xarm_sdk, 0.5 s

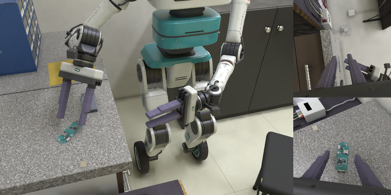R 403 -521 48, 45 -36 -82, -63 -78 0, 70. L 463 -281 35, 26 -97 0, 0 0 100, 30. Camera 1064 -457 581, -78 21 -59, 27 96 -1
right.set_servo_cartesian([402.6, -520.7, 48.1, 179.9, -35.2, -39.0])
right.set_gripper_position(465)
left.set_servo_cartesian([463.4, -280.6, 35.5, 90.1, 0.0, 14.8])
left.set_gripper_position(197)

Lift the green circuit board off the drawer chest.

right.set_servo_cartesian([405.5, -524.8, 39.2, 179.9, -35.2, -39.0])
right.set_gripper_position(345)
left.set_servo_cartesian([463.4, -280.4, 35.4, 90.1, -0.1, 14.8])
